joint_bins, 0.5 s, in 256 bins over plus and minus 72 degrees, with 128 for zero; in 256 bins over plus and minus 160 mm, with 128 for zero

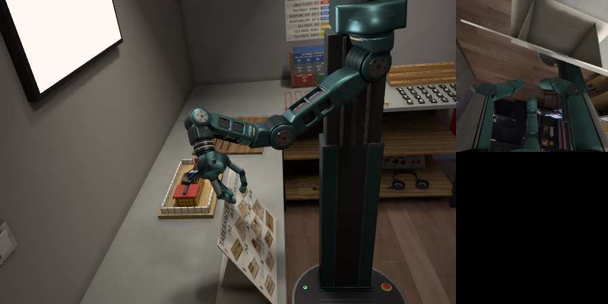R joints 70 54 64 46 -110 152, 336 -421 333, 2 46 -89, -98 20 8, 34, tips 0 -25 152, 22 13 152, -22 13 152. Torso joints 785. Base. Camera 1258 -279 992, -86 -14 -48, -9 99 -11

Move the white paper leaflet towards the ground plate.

138 140 90 110 146 123 59 128 128 128 128 128 128 128 128 128 128 128 128 128
